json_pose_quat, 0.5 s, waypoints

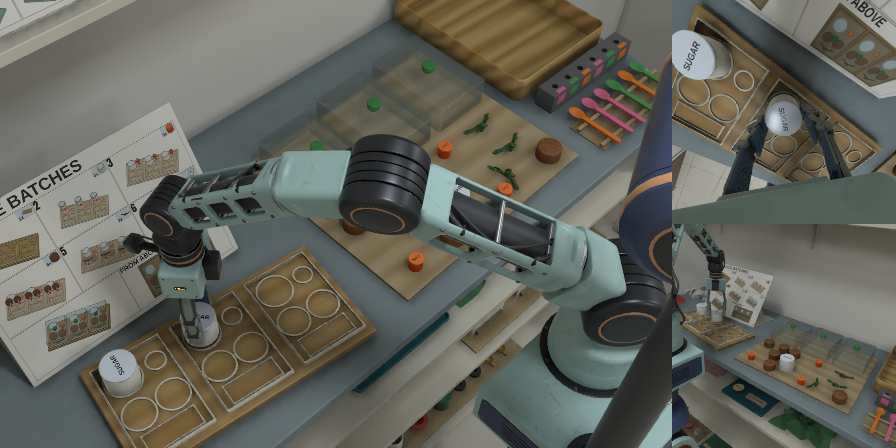R 523 343 75, -1 0 -100, 71 -71 0, 57. Base. Camera -168 673 1251, 46 -42 -79, -67 -74 0
{"arm": {"position": [0.523, 0.343, 0.075], "rotation": [0.001, 0.924, 0.382, -0.005], "gripper": 0.057}, "base": [0.000, 0.000, 0.000]}

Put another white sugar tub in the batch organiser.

{"arm": {"position": [0.523, 0.343, 0.067], "rotation": [0.001, 0.924, 0.382, -0.001], "gripper": 0.068}}
